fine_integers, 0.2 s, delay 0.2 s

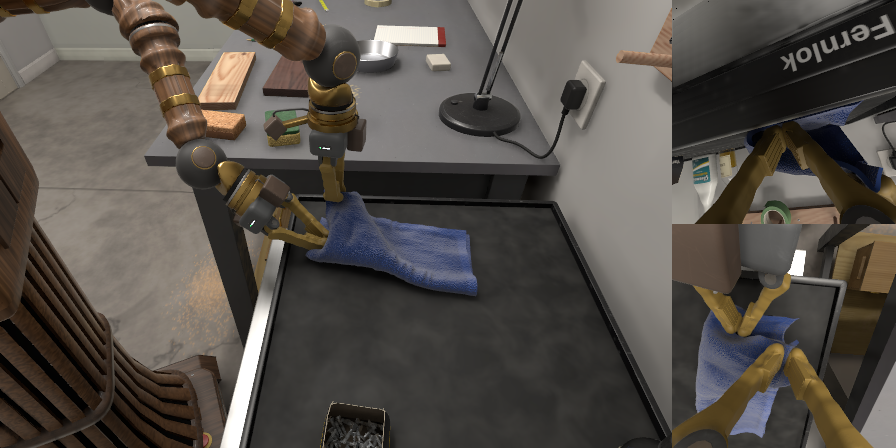R 581 -124 945, 0 0 -100, 60 80 0, 3. L 538 -166 889, 66 -49 -57, 60 80 0, 0. Camera 385 -606 1353, 28 68 -68, 92 -39 -2
58115,-12391,94486,-9939,-29786,-17,283,53766,-16589,88920,6929,20880,-3592,0

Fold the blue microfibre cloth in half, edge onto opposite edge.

57346,-13454,94183,-9937,-29770,-14,203,54054,-16647,89158,6981,20991,-3600,0
